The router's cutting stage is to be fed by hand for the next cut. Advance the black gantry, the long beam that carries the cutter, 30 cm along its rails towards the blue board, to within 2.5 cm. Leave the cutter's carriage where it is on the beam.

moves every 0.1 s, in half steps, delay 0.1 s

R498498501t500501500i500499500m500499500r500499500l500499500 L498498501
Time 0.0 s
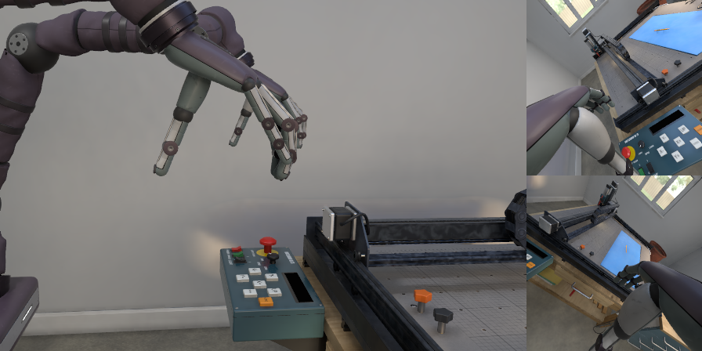C511 R489527399500600500599500515114t515476637i521609641m504609641r487610636l472611618e373489395 L503535520500600500401500485114t515524637i521391641m504391640r487390636l472389618e385491523

R501498515497492497500t500511502i500488500m500488500r500488500l501490503 L498498505
R505502534492478490500l501489502 L497498510
R511504564489468485500t500510501i500489500m500488500r500488500l500487501 L494498519
R517508587488462483500t500507500m500495500r500495500l500495500 L493498528
R523510604488462483500t500506500i500495500m500495500r500495500l500496500 L493498534
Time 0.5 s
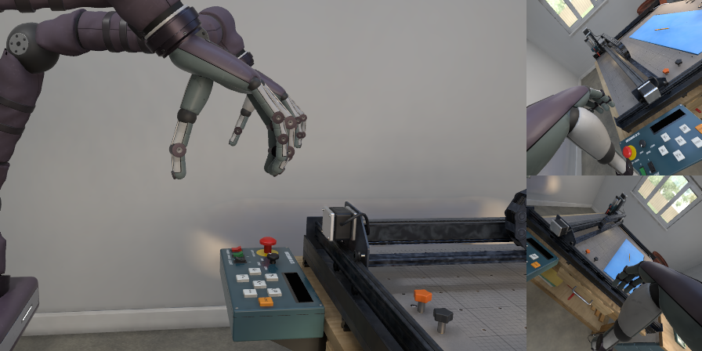C511 R491527406506600496596495528093t515488639i521596641m504596641r487596636l473596621e373489395 L503535522500600500401500485114t515524637i521391641m504391640r487390636l472389618e385491523

R527512611488462483500t500506501i500498500m500499500l500499500 L493500536
R528512613485462482500t500516502i500491500m500495500 L493500536
R528512613487460481500t500499500i500498500m500498500r500499500 L491498537
R528514613488460483500t500496499 L492498532
R527516611488462483500 L494498525
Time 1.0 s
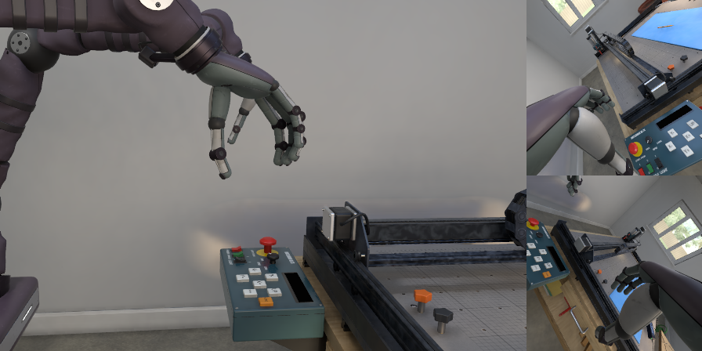C511 R498530430521597490582488556077t515498641i521589641m504591641r488593636l473595621e377488397 L501535530500600500401500485114t515524637i521391641m504391640r487390636l472389618e383491526

R529518610488462483500 L497498516
R531518610487462481500
R532518607487460481500
R532520607487460481500
R536522604488460483500
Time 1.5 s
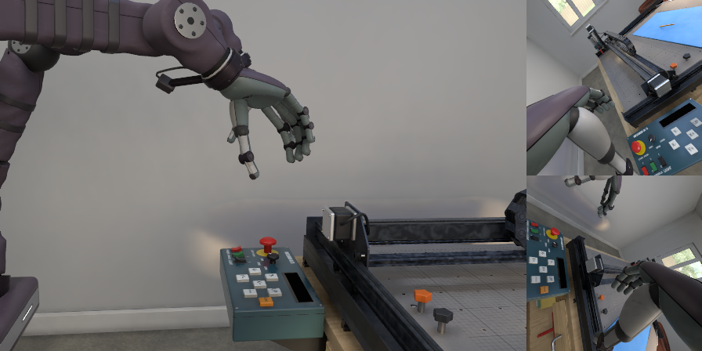C511 R507535457539591489557486581083t515493639i521591641m504591641r488593636l473595621e389490403 L501535532500600500401500485114t515524637i521391641m504391640r487390636l472389618e383491528

R537526603488462483500
R539530603488462483500
R539532601487462481500
R542536598487460481500
R544542593488460483500
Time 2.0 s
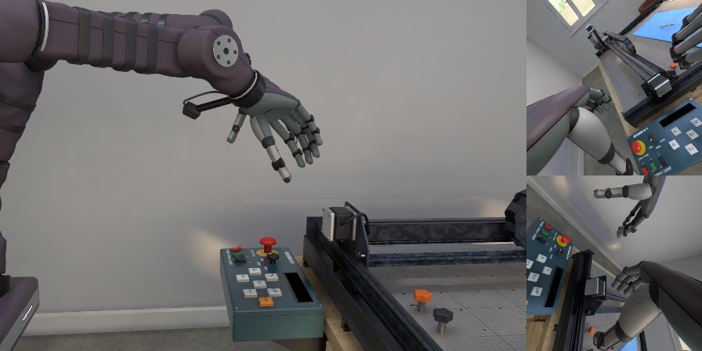C511 R516540478552585493531489594083t515493639i521591641m504591641r488593636l473595621e400493409 L501535532500600500401500485114t515524637i521391641m504391640r487390636l472389618e383491528

R550550584488462483500
R554560577488462483500
R552570560487462481500
R547576545489460480500
R541576526491470486500
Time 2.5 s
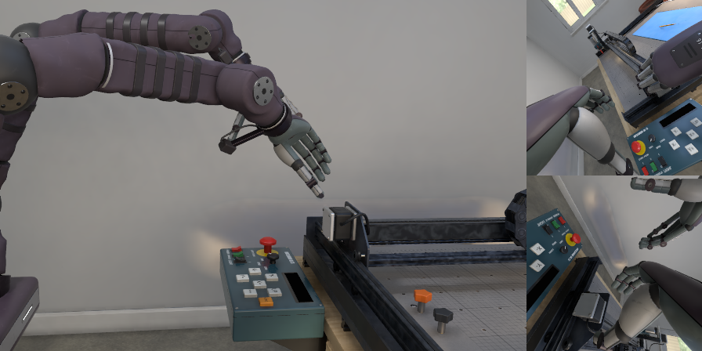C511 R529555497564576503498498600083t515493639i521591641m504591641r488593636l473595621e421505417 L501535532500600500401500485114t515524637i521391641m504391640r487390636l472389618e383491528

R534572514496482493500 L496498499
R527560505
R518548502
R510530499
hold
